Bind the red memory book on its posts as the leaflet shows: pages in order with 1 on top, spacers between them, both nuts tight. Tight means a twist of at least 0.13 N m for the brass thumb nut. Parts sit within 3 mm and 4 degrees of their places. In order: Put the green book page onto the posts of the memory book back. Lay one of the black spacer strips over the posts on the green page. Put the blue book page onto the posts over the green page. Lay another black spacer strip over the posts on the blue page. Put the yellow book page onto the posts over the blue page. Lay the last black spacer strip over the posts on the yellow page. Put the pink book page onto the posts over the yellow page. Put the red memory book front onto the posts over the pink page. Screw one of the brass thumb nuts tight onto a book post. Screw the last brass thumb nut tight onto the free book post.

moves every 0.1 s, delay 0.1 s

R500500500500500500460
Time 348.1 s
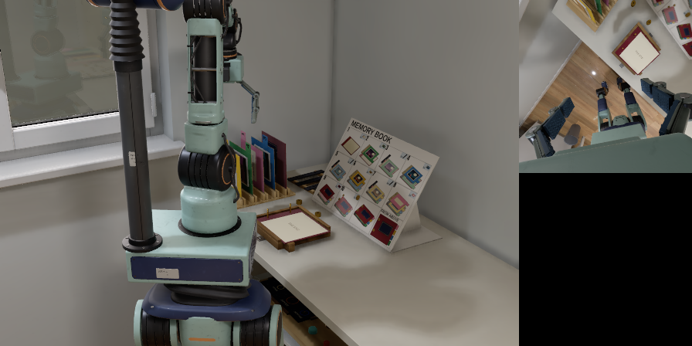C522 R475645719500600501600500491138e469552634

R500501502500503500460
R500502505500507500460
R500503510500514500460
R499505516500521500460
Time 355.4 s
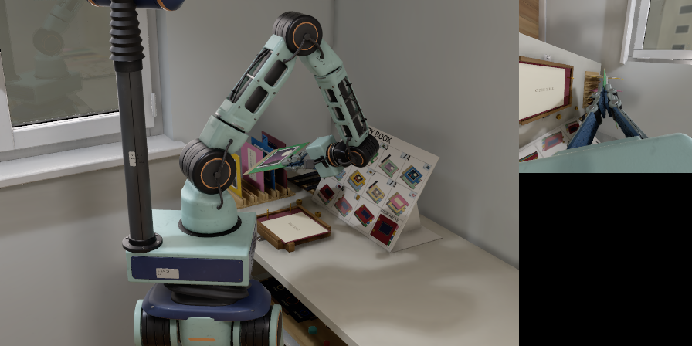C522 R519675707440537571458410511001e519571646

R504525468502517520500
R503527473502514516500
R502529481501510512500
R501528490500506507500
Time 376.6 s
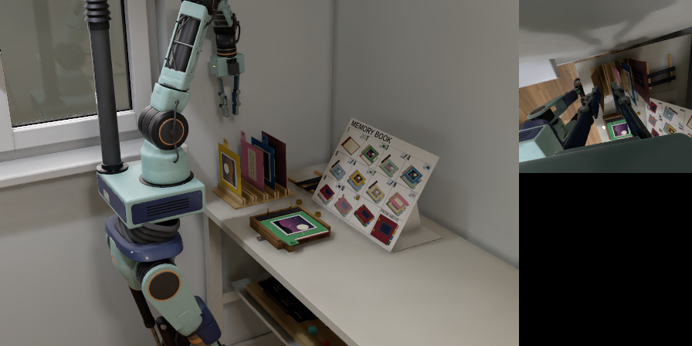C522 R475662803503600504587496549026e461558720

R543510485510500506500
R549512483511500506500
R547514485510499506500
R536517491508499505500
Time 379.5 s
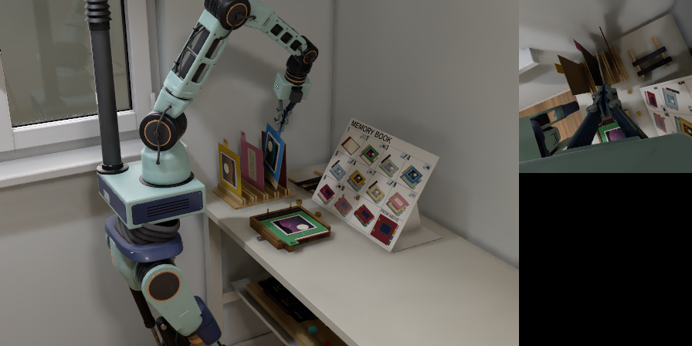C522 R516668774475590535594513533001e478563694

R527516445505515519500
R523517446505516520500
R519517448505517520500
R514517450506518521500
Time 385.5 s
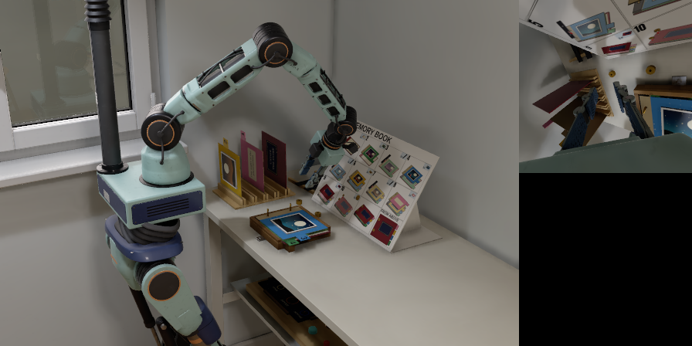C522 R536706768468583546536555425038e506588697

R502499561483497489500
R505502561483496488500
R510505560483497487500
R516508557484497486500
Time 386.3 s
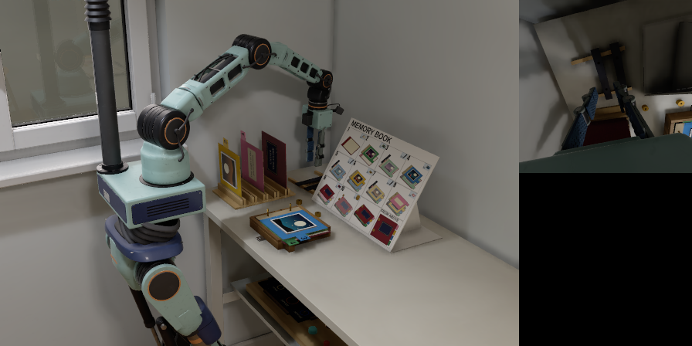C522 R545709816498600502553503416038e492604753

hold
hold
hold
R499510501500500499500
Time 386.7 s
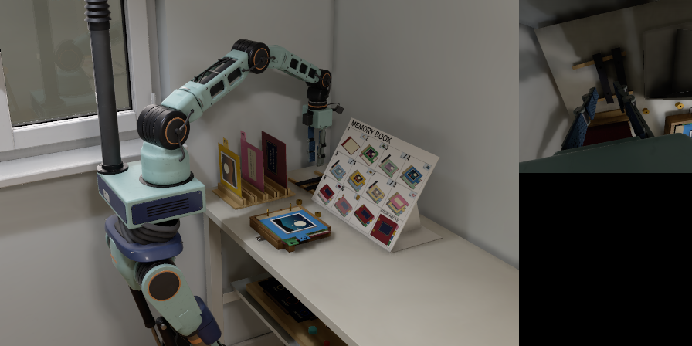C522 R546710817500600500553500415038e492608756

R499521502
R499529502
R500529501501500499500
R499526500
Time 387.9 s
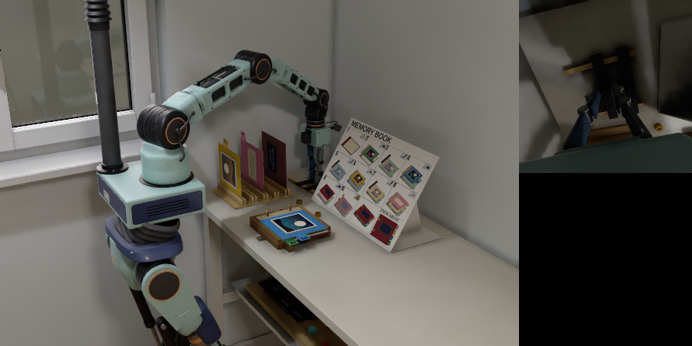C522 R546727818501600501554500416022e493617759

hold
hold
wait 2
R500490499
R500478496500499500500
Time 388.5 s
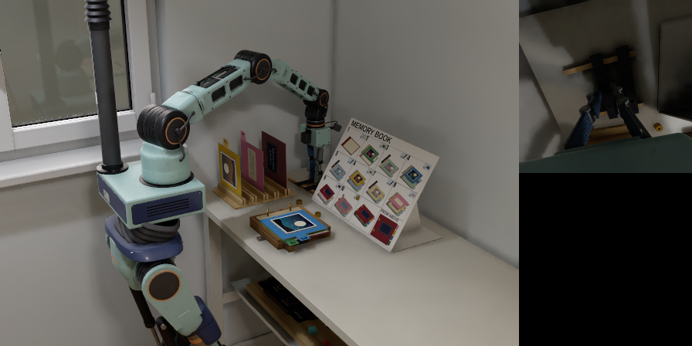C522 R546727818501600501554500416021e493616759

R499466484500495500500
R496460468500491500500
R491460457500489500500
R485465450500489500500
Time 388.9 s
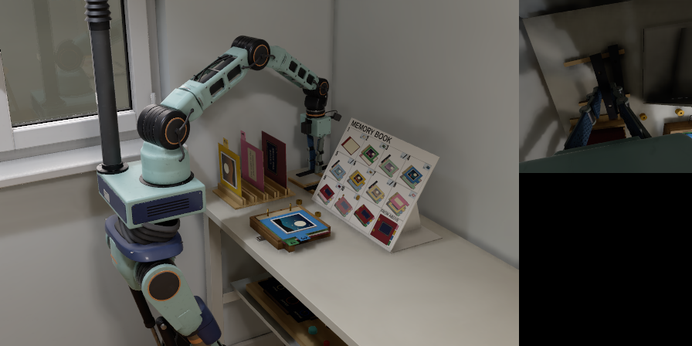C522 R545713811502600502559500420021e491602753

R476472450500492501500
R469477450499496501500
R468486448499500502500
R470494444499504502500
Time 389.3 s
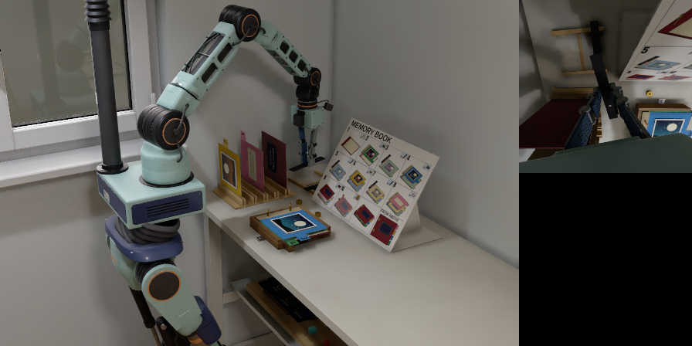C522 R536700789503600503569500427021e483578737

R476502441499507502500
R483508439498509502500
R488512439498511502500
R490514441498512501500
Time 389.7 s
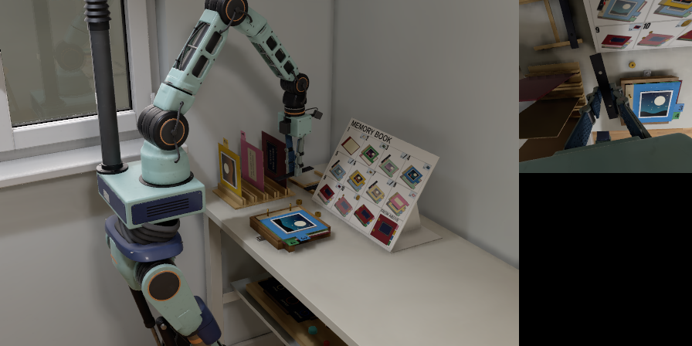C522 R525700763501600502562501421021e476567724

R492515447498510501500
R494516457498508501500
R497517473499506500500
R498517488499503500500
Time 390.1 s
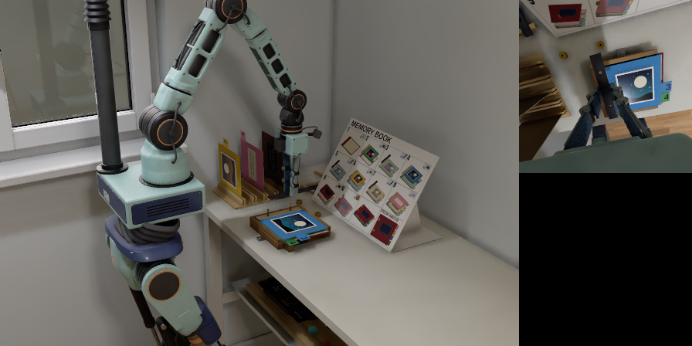C522 R521707740500600500549500413021e477565717

R499510496
hold
hold
hold
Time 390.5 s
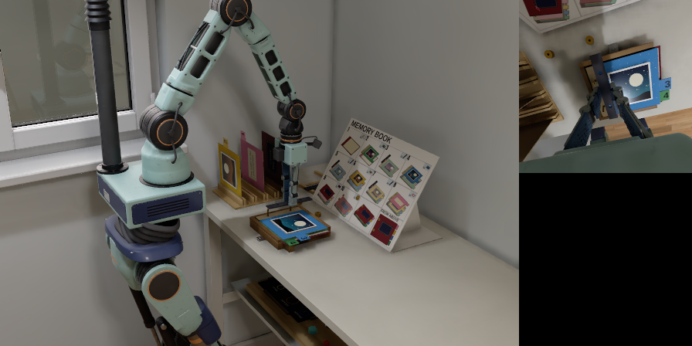C522 R521712737500600499546499411021e480567718

R494501503501500500500
R488501505501500499500
R484501505501500499500
R483502505501500499500
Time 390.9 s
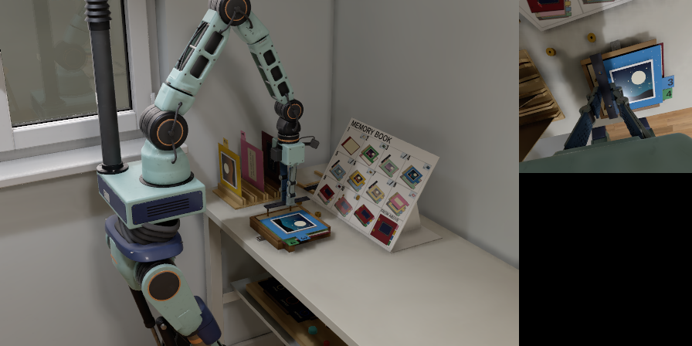C522 R518712738501600500546500411021e478566718

R489506503
R495508502501500500500
R499509501
R500507500
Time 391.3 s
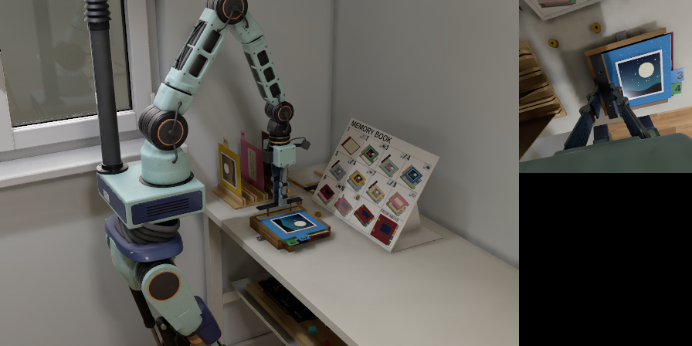C522 R513713739502600501546500411021e477566719

R500504500
hold
hold
hold
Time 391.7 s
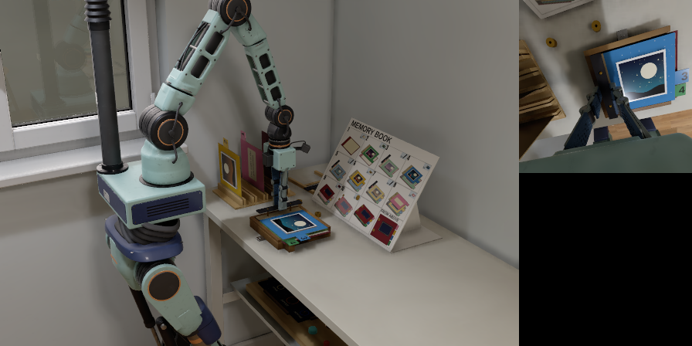C522 R513716739502600502546501411021e479567720

R500504500
R500507500
R500509500
R500508500500500500511
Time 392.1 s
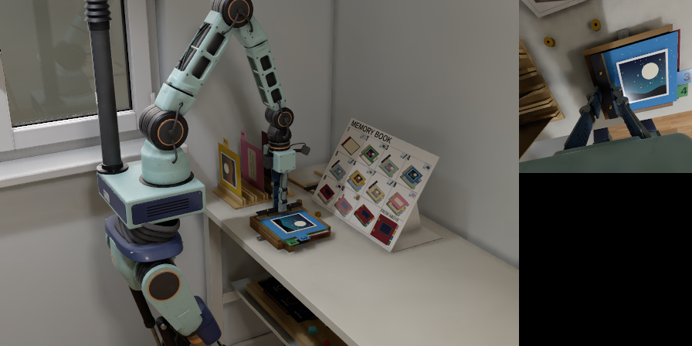C522 R513718739501600502546501411021e480568720

R500505500
hold
hold
hold
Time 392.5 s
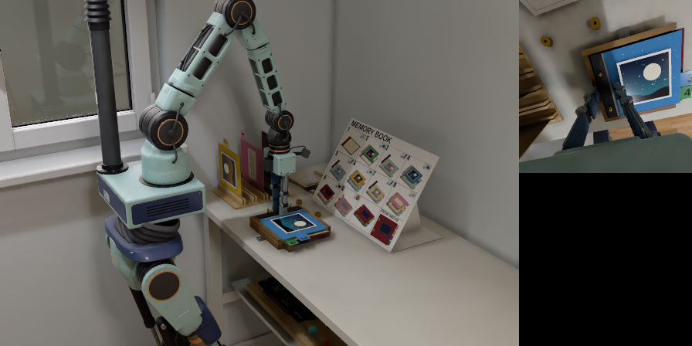C522 R513720739501600502546501411032e482569721

hold
R500493500
R500485500
R500475500
R500469500500500500494
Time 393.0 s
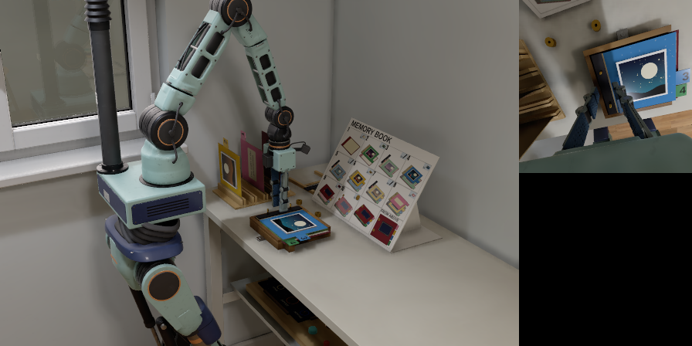C522 R513715739502600502546501411032e480567720

R500473500
R500482500
R500492500
R500498500
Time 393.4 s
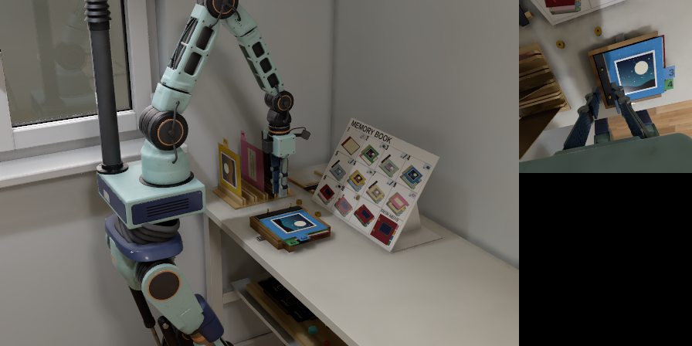C522 R513705739502600502546501411026e471561715

hold
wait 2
B500497500
B500492500
B500486500
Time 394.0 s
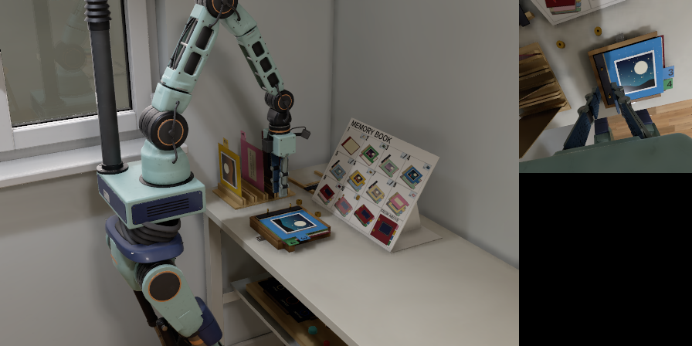C522 R513705739502600502546501411026e471561715

B500480500
B500475500
B500472500
B499469500
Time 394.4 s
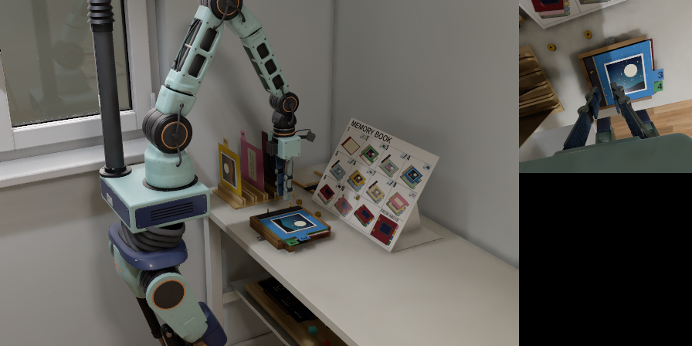C522 R517705732502600502546501411026e475561708

B499466500
B500465500
B500465499
B500466499
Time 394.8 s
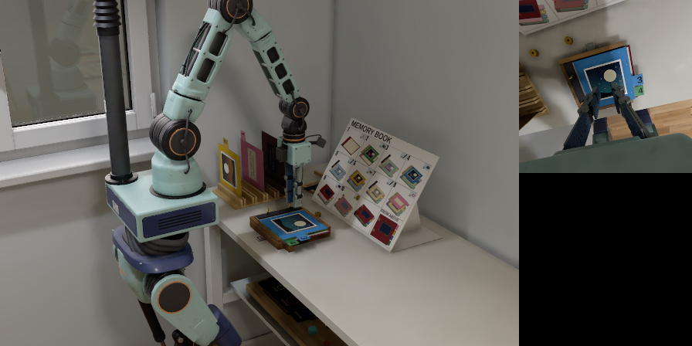C522 R524705719502600502546501411026e481561695

B500468500
B500470500
B499474500
B499479500
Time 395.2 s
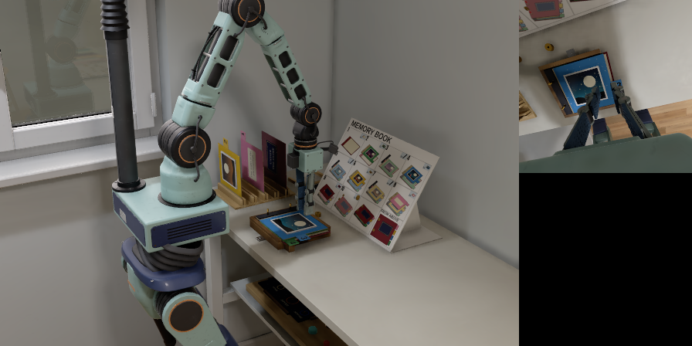C522 R531705706501600502546501411026e488561682

B500484500
B500489500
B500494500
hold
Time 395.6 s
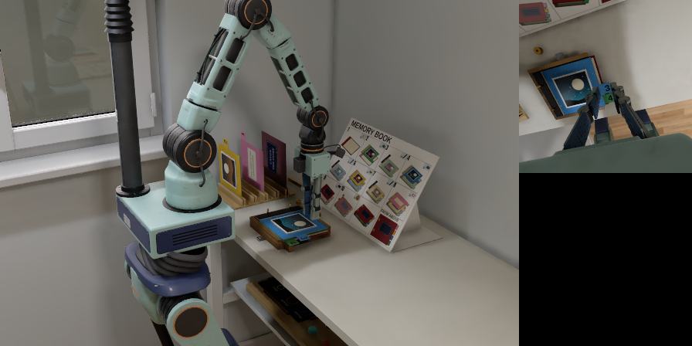C522 R534705699501600502546501411026e492561675

hold
hold
hold
R499499501
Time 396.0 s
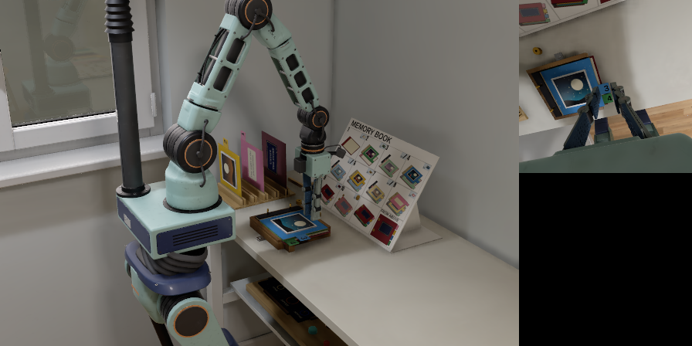C522 R534705699501600502546501411026e492561675

R494497506500497500500
R486493514500492500500
R475488525500486500500
R465483535500482500500
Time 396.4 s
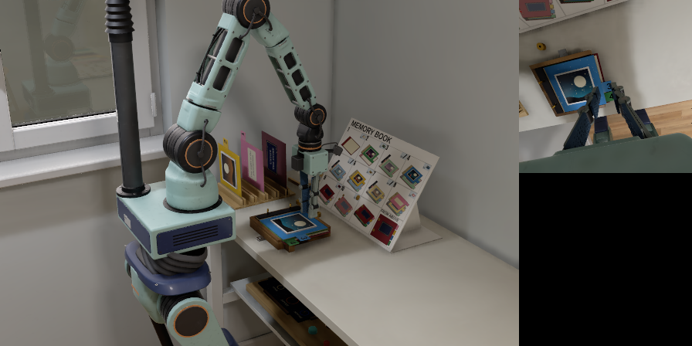C522 R532703702501600502551501414026e489560675

R460480539500480499500
R459480540499479499500
R459480541499478500500
R460480542500478501500
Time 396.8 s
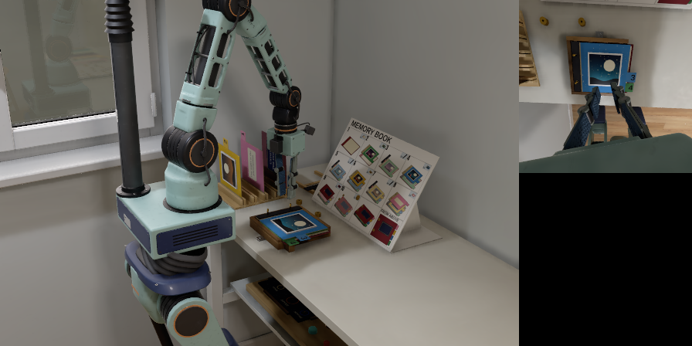C522 R517696716502600502571500430026e478556676

R460480542501478501500
R459481541500479500500
R459480541500479500500
R460480541500478500500
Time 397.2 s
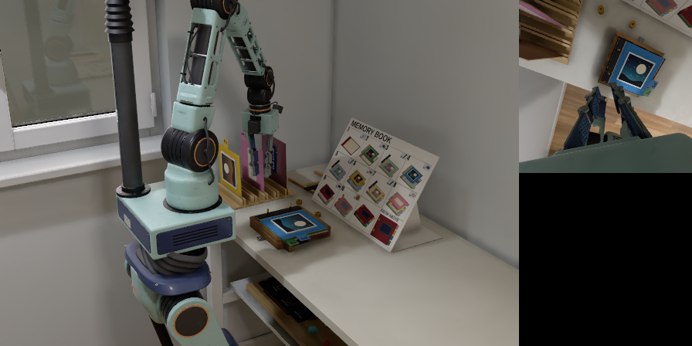C522 R496686737502600502592498461026e471555677

R460481541500478501500
R459481542500479501500
R460480542500479500500
R459480542500478500500
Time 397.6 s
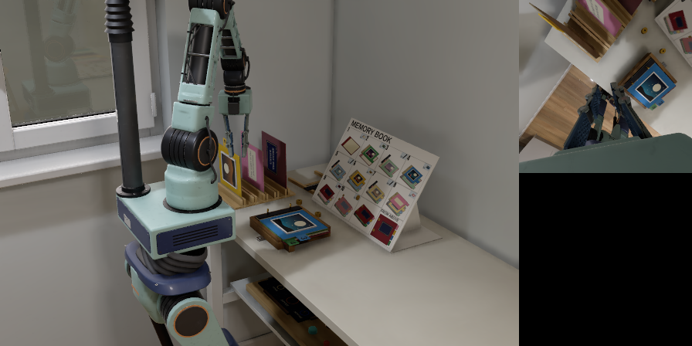C522 R478677755502600501600498493026e469556683

R459480541500479500500
R459480541501479500500
R461481540501479500500
R463483538500480501500
